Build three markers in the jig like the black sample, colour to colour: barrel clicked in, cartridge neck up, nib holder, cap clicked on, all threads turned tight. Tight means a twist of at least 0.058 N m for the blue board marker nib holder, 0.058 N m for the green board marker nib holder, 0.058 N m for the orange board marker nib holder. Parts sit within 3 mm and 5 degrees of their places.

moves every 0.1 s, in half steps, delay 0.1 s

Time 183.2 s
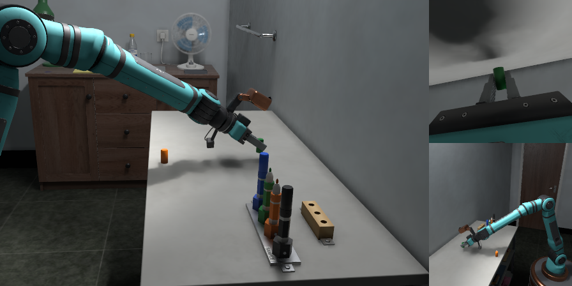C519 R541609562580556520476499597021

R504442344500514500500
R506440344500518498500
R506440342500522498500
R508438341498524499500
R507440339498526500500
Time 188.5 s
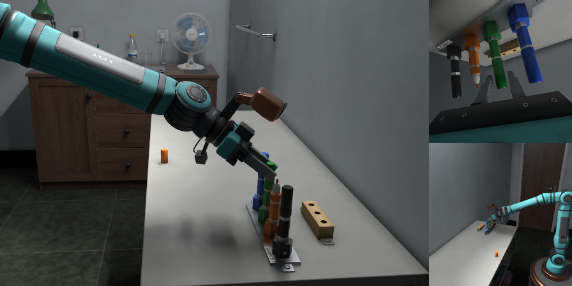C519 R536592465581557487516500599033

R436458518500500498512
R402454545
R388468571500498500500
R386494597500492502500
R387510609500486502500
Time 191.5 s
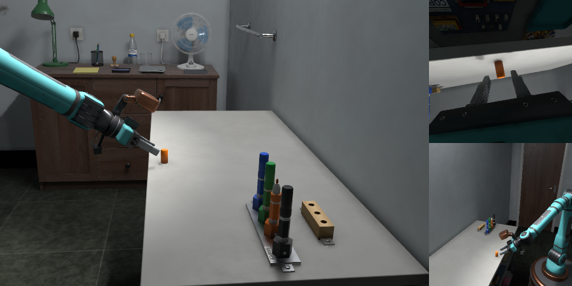C519 R460612553576557532461500592045

R533522510
R543530514
R538528513
R527520510
R518512506
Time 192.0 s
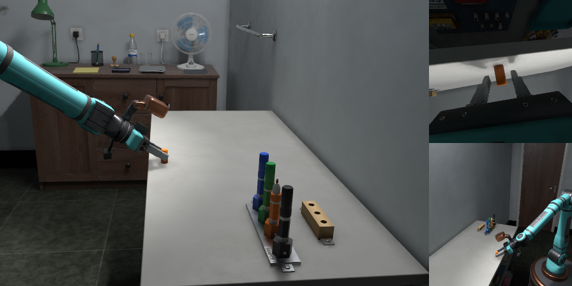C519 R467617555576557532461500592045

R509504502
hold
hold
R500498498502500500460
R500498498502500500460
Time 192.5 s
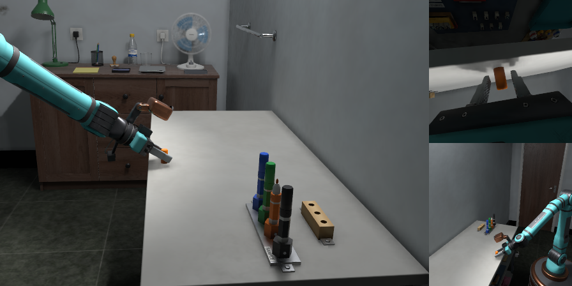C519 R468618556576557532461500592043

R500498498500500500468
hold
hold
hold
R504482476
R512466450
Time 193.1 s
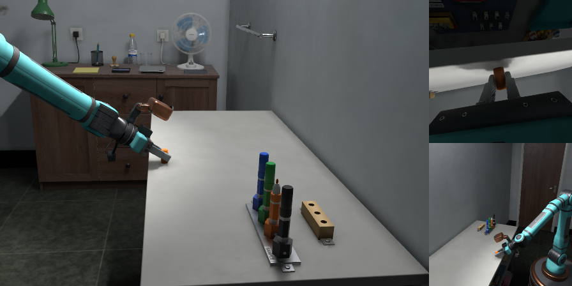C519 R468618556576557532461500592021

R529452412
R544448386502502500500
R558448370501506498500
R565448364500512498500
R571448365500520498500
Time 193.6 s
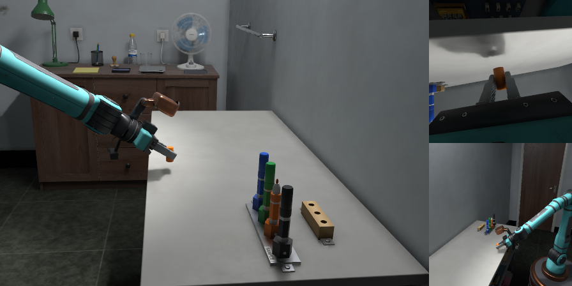C519 R475610539576556532461499592021

R575448366500526498500
R578446367500530498500
R582446368498532499500
R584448367498534499500
R587448369498534500500
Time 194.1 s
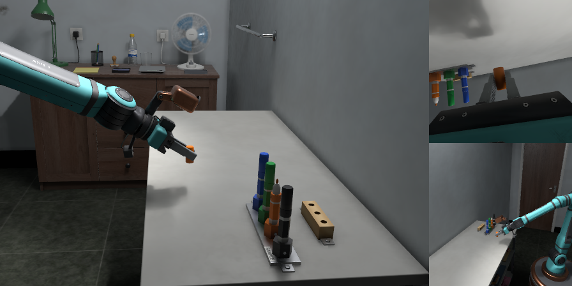C519 R492599510581556519477499597021

R587450371500534500500
R588450373500534500500
R590452372498534499500
R592452374498534499500
R594454373498534500500
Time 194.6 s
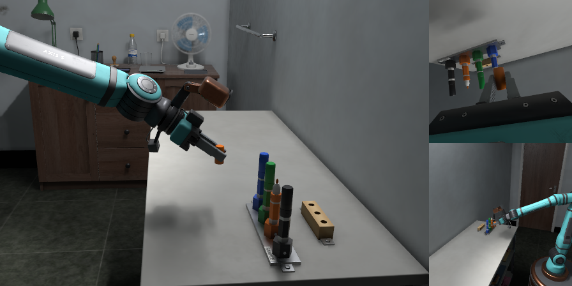C519 R511589483583556499501499600021

R594456375498532500500
R592462384498526500500
R587470394500518498500
R570488418500512498500
R551506442
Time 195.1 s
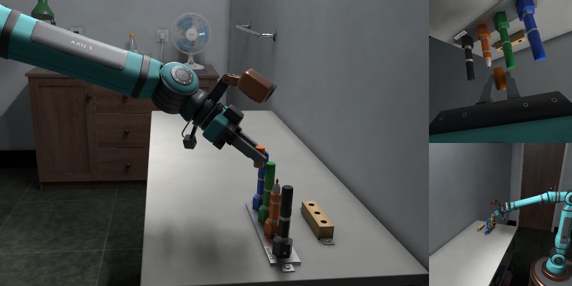C519 R531581458580557482521500598021

R530510470
R513506486
hold
hold
hold
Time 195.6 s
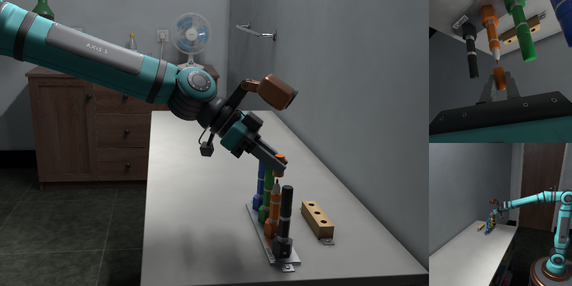C519 R538582450580556480524500597021

hold
hold
R499498502
R497498503
hold
hold
R498496500
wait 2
R498504500
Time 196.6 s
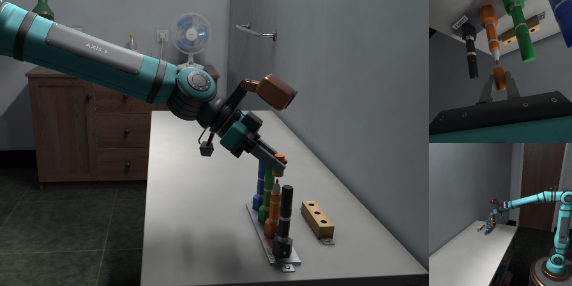C519 R538582450580556480524500597021

R498512500
R498524500
R498532500
R498536499
R498536499
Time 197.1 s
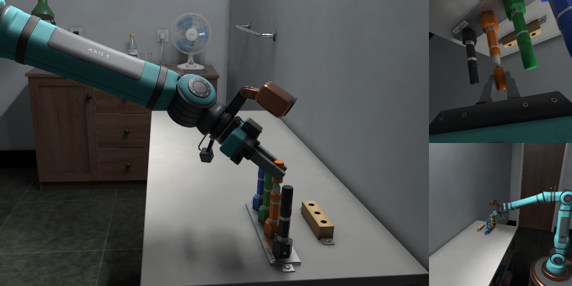C519 R538588450580556480524500597021

R498532499500500502500
R500528500
R502522500
R502518500500500502500
R504520499501500504500
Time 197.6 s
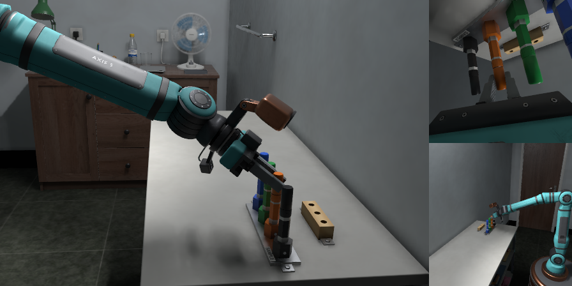C519 R538592450580556480524500597021

hold
R501512498
R498504499500500500500
R498498499
R496494499
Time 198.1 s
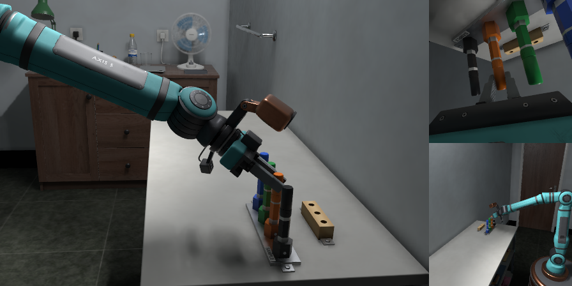C519 R538592450580557480524500597021

hold
R496494499500500498500
hold
hold
hold
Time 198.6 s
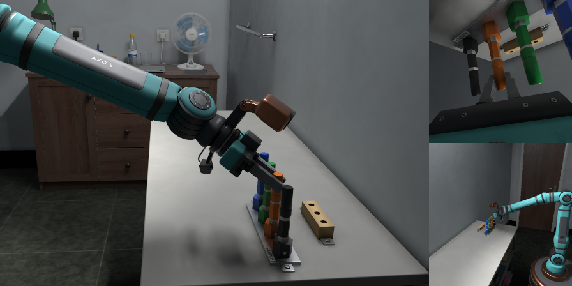C519 R538592450580556481524500597021

hold
R498494500500500500512
hold
hold
R498498500
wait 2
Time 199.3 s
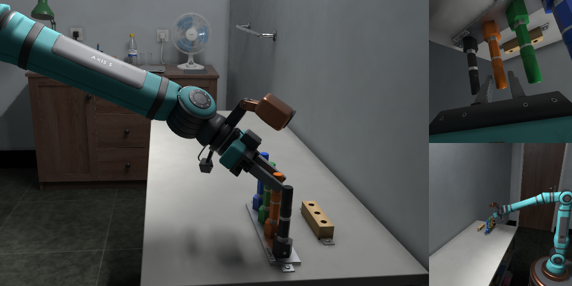C519 R538592450580557481524500597033

R477478506
R453458512500500500517
R434438515
R430432518
R440440515
R452452512
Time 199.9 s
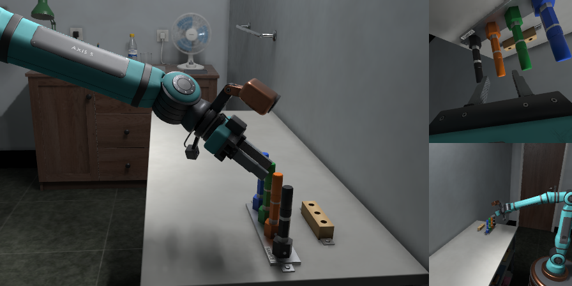C519 R527582453580556481524500597050

R470470505
hold
R496494501
hold
hold
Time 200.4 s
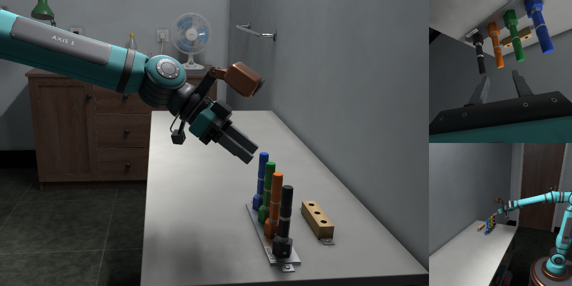C519 R523578454580557480524500597050

hold
hold
hold
hold
hold
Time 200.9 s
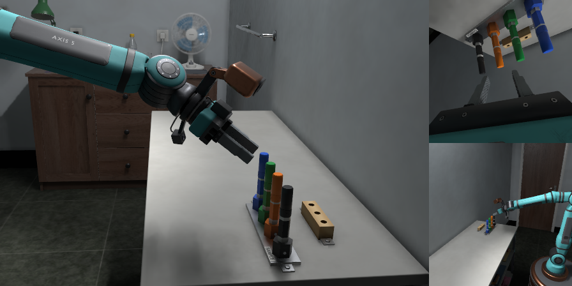C519 R523578454580557481524500597050

hold
hold
hold
hold
hold
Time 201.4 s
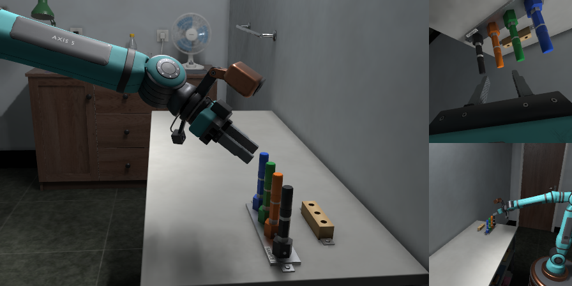C519 R523578454580557481524500597050

done
